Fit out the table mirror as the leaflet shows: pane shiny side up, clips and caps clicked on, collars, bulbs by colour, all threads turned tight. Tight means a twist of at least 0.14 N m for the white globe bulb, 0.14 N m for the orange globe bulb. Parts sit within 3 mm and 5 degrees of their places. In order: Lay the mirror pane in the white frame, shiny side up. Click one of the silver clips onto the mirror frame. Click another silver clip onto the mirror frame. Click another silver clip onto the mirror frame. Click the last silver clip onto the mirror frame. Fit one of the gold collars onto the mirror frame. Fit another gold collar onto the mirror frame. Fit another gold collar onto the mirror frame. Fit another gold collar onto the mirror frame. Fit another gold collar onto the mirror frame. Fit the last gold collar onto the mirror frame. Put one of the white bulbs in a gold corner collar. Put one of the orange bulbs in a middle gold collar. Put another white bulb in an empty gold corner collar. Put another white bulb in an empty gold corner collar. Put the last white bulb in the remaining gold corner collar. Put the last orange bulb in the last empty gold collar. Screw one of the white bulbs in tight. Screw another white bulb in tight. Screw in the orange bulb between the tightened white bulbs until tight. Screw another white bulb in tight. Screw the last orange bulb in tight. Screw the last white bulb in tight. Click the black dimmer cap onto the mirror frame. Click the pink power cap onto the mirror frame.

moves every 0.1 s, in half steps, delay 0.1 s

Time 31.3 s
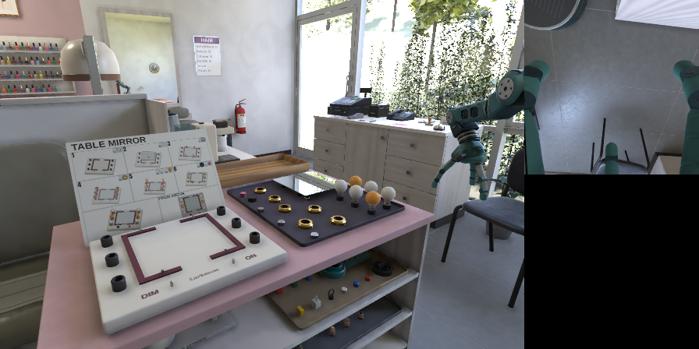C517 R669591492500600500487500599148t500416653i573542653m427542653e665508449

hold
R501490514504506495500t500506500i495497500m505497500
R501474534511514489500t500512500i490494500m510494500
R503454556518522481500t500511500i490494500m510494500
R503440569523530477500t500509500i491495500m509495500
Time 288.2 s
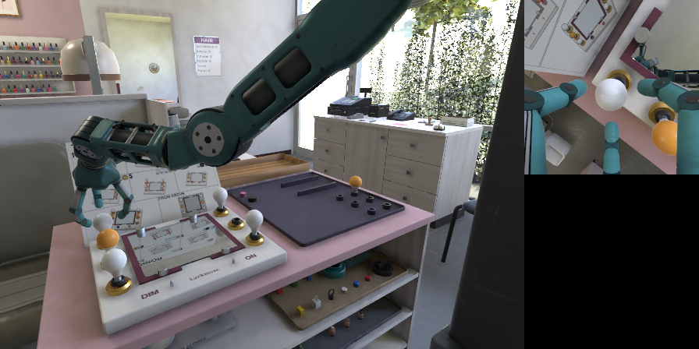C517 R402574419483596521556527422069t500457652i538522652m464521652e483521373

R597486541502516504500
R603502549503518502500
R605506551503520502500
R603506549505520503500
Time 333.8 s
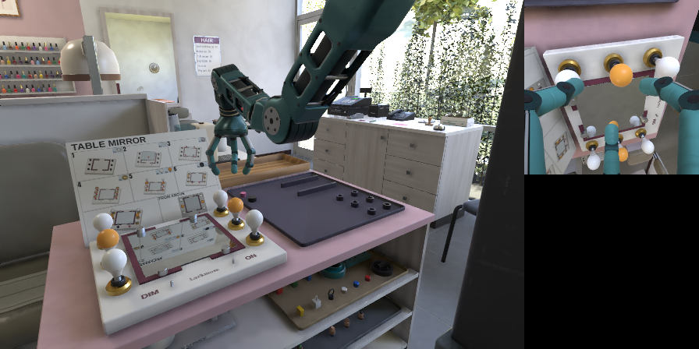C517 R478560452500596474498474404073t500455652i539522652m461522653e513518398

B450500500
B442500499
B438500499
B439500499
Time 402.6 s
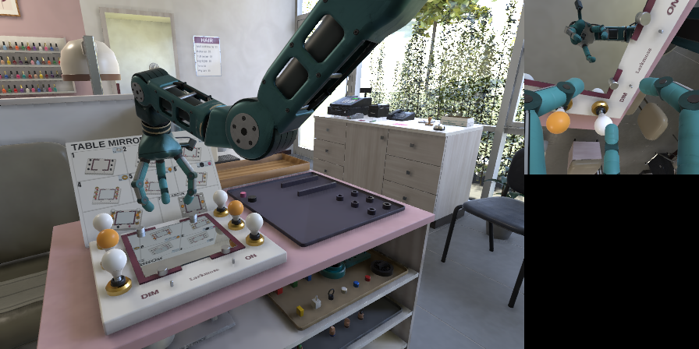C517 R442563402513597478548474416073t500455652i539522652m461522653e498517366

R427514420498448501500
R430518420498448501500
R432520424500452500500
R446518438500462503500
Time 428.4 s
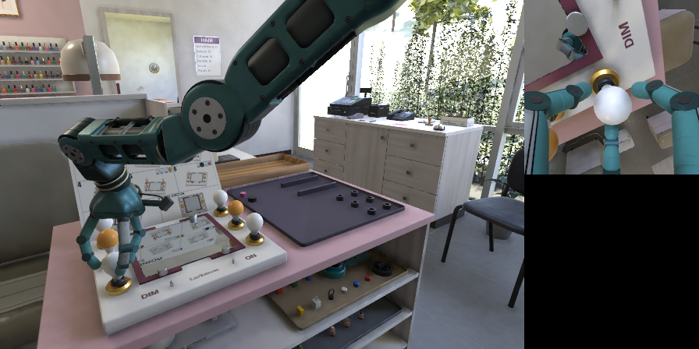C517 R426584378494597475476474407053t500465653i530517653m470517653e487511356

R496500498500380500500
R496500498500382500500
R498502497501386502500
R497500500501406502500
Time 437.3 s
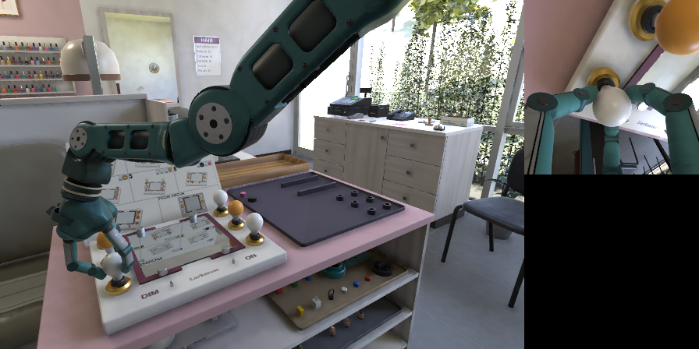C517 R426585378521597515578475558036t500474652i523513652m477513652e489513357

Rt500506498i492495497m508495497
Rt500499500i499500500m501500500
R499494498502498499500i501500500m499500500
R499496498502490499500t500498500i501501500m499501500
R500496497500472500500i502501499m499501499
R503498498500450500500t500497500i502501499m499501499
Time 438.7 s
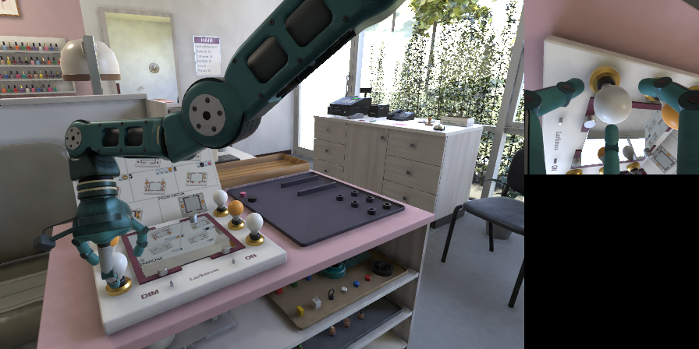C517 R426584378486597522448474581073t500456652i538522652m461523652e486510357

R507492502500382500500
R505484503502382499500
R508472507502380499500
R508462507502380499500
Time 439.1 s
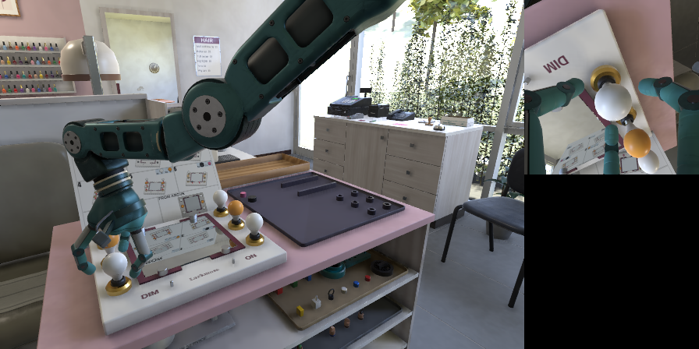C517 R427582378474596504405473515073t500456652i538522652m461523652e487511356

R510452513500380497500
R507450515502382499500
R498464517500382500500
R491488512500382500500
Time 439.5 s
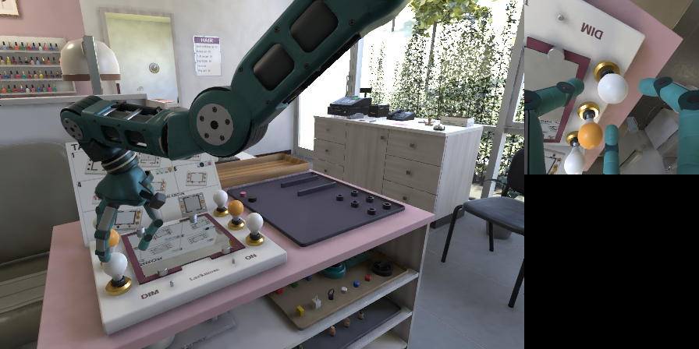C517 R429573380478596486419474447073t500456652i538522652m461523652e489513356

R485498507502380499500
R482500504502384499500
R484500502500404500500
R492500503501428502500
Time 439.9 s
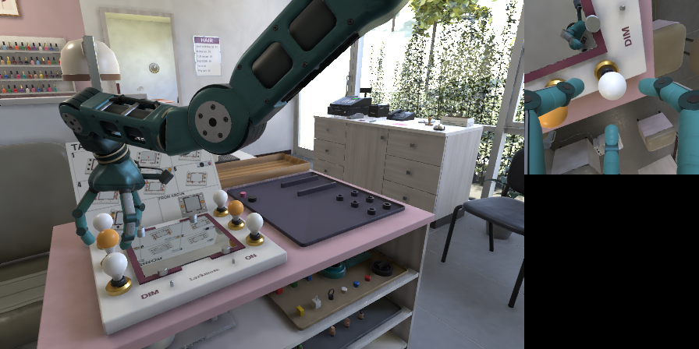C517 R426572382499597474494474404073t500456652i538522652m461523652e487511357

R509498521501458502500
R526498543501480502500
R542498566498488501500
R550496580498486501500
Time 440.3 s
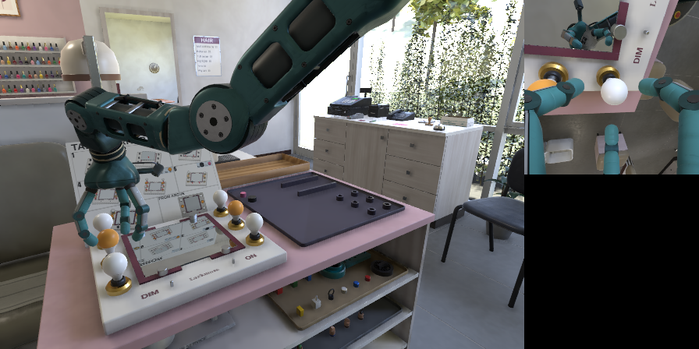C517 R429572388506597475521475406073t500456652i538522652m461523652e491513360

R556494588500486500500
R556496588500486500500
R556496588500484500500
R554496588500484500500
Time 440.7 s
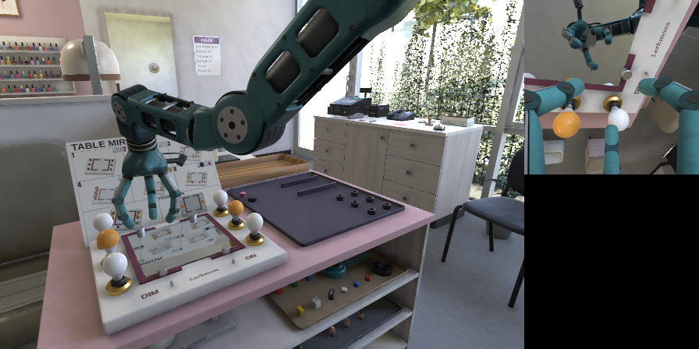C517 R440571405508597475530474408073t500456652i538522652m461523652e497515369

R555494589500486500500
R555494589500486500500
R555496586502486499500
R552496582502486499500
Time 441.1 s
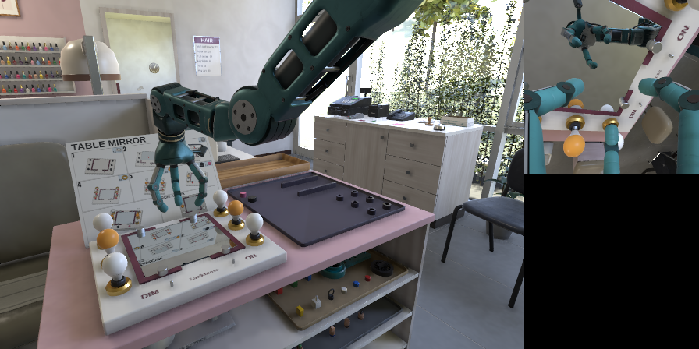C517 R452570423511596476540474412073t500456652i538522652m461523652e502512378

R542496566501488502500
R530496548501492502500
R516498523
hold
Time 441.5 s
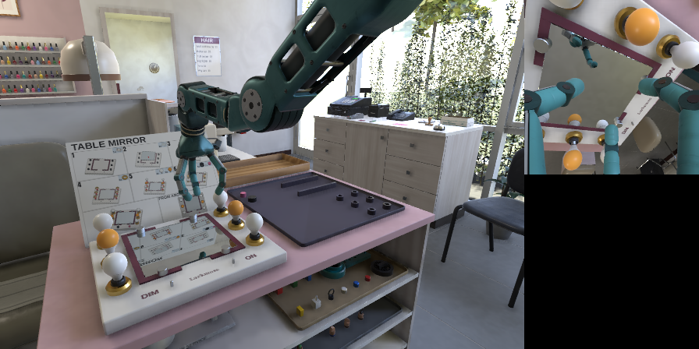C517 R460569436512597477546474415073t500456652i538522652m461523652e504509384

hold
hold
hold
R500500500500498500500 B499500501
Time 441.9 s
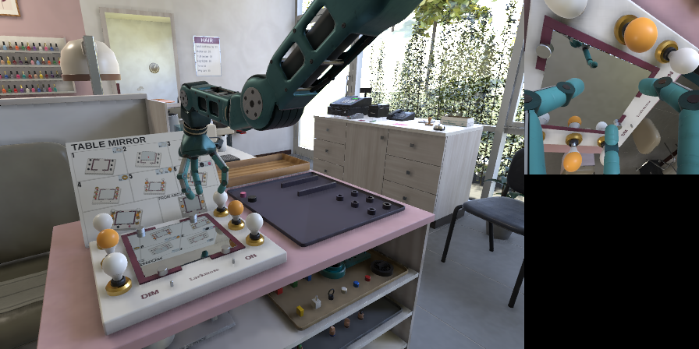C517 R460569436512597477546474415073t500456652i538522652m461523652e504509384

B495500511
B488500529
R499498496 B481499547
B478499554
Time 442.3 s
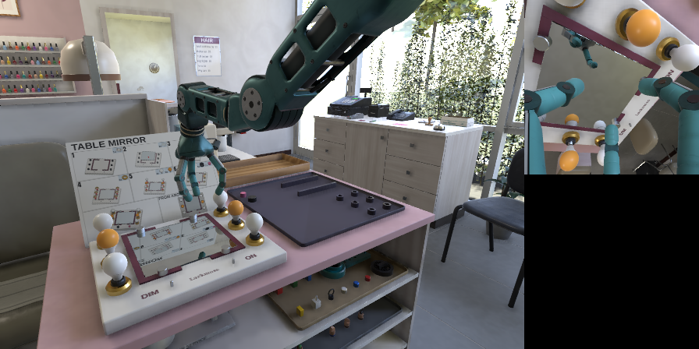C517 R458569432513597478550474417073t500456652i538522652m461523652e504509381

B480499548
B487500532
B497500515
R497506511 B512500512
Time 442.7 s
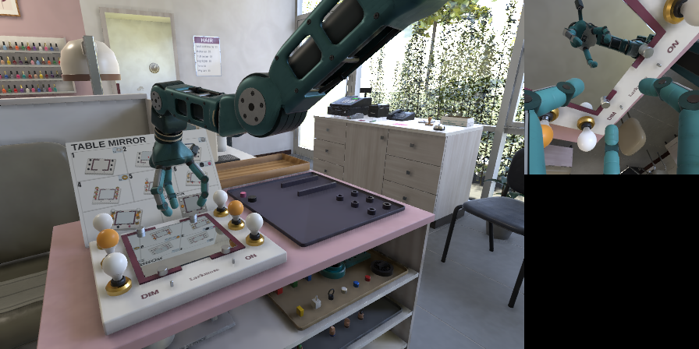C517 R451568410516597481561475425073t500456652i538522652m461523652e503509368

B530500522
B545501536
R487506500 B552502544
R489504496 B553502545
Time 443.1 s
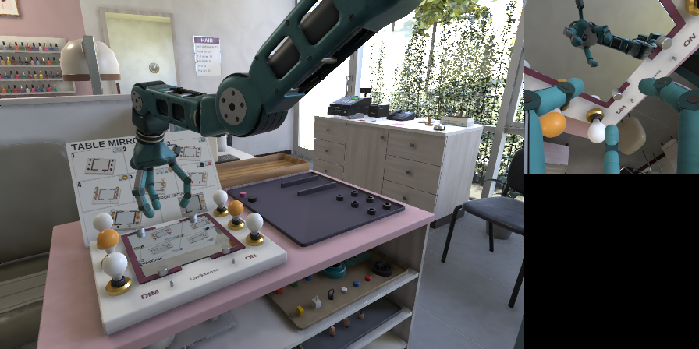C517 R433569409517597481566475429073t500456652i538522652m461523652e485509369

B547502539
B533501527
B516500513
R513492502
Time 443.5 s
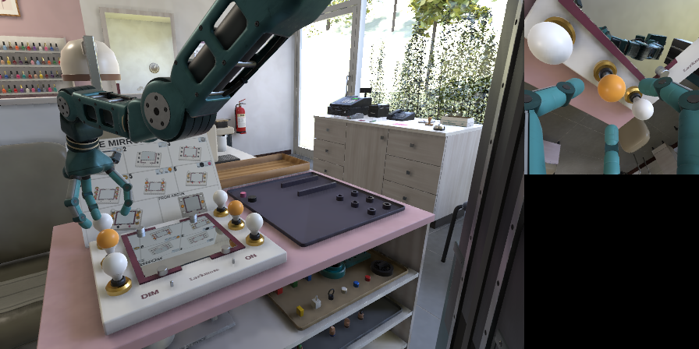C517 R407570402520596483572474436073t500456652i538522652m461523652e467509368

hold
R506496500
hold
hold
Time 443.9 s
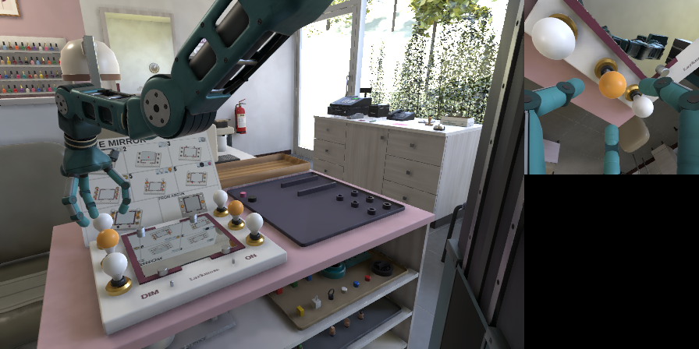C517 R410568402519597483573475436073t500456652i538522652m461523652e468509368

hold
hold
hold
R509514495t500502500i498499500m502499500
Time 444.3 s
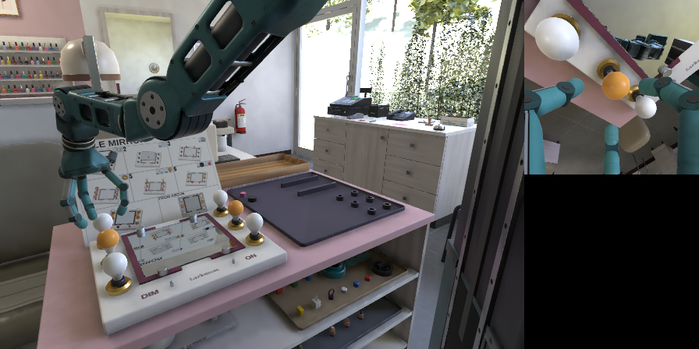C517 R408569402519597483573474436073t500456652i538522652m461523652e468509368

R512532492t500504500i496498500m504498500
R513544489
R512542492500502500500t500504500i496498500m504498500
R512536492t500504500i496498500m504498500
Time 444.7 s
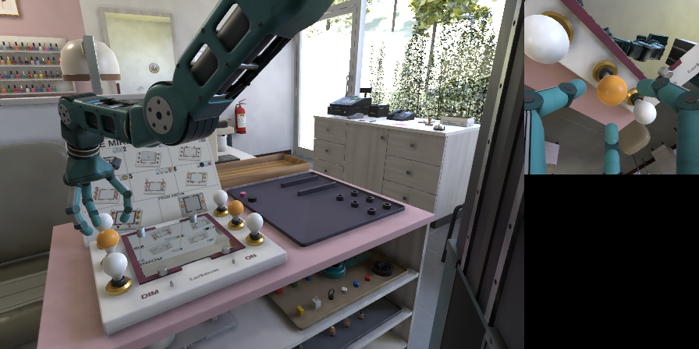C517 R411575400519597483572474436066t500459652i535520652m464521652e470512366

R511528494t500504500i496498500m504498500
R507520496t500504500i496498500m504498500
R503518497t500504500i496498500m504498500
Rt500504500i496498500m504498500
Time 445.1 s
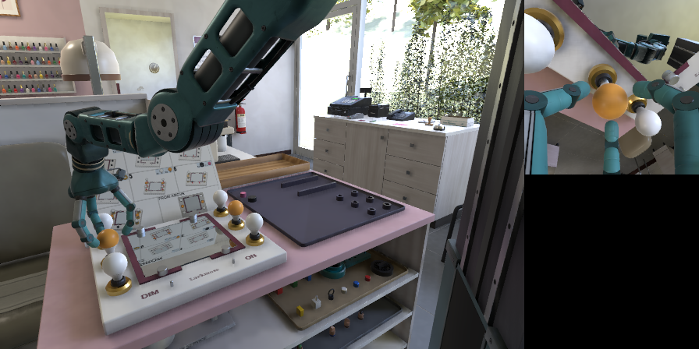C517 R413581399519597483572474436056t500464652i531518652m468518652e471514366

Rt500504500i496498500m504498500
R500500500t500504500i496498500m504498500
R502500499500502500500t500504500i497498500m504498500
R502500499500506500500t500504500i497498500m504498500
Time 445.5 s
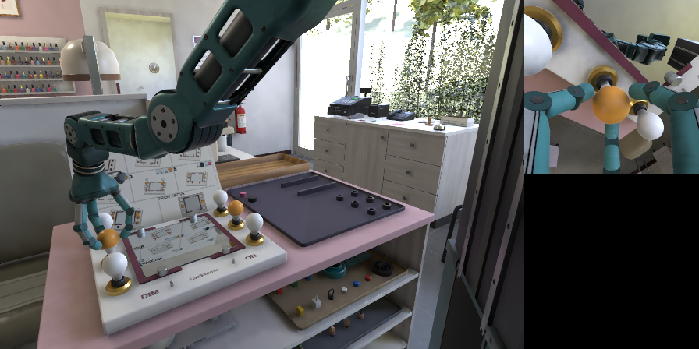C517 R413582399519597483572474436046t500469652i526515652m472516652e471514365

R500500500500512500500t500504500i497498500m504498500
R501502502500528500500t500499500i497498500m501499500
R503504501500550500500t500501500i499500500
R503504501500582500500t500505498i493496497m508496497
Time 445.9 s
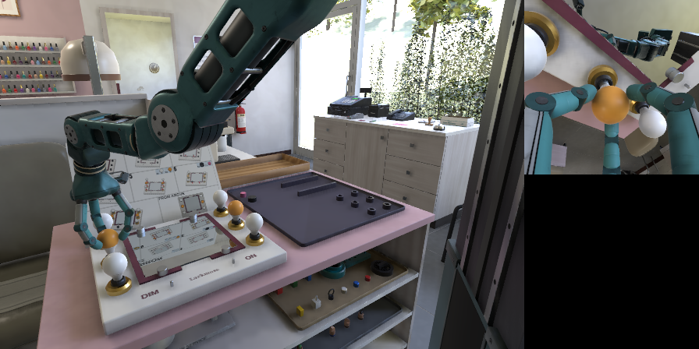C517 R413582399516597480562474426042t500471652i524514652m474515653e471514365

R504502501500604500500t500511496i488493494m514492494
R503500503500616500500t500513495i485491493m517490492
R505500503500618500500m516491493
R504498501501620497500
